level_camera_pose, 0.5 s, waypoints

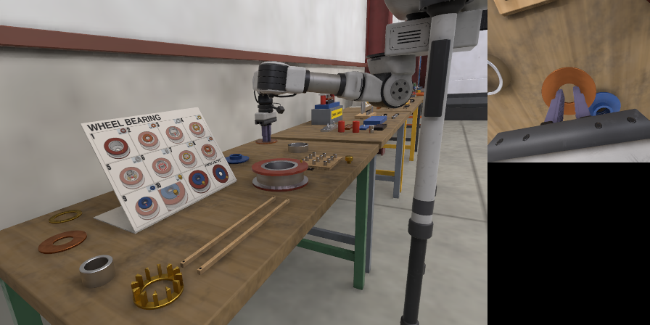R 86 231 1252, -2 100 1, -56 0 -83, 18. Base. Camera 324, -2 25 97, 100 7 0
R521558563498600501444500417018 B500500500

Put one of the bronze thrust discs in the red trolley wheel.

R523558532498600501444500417021
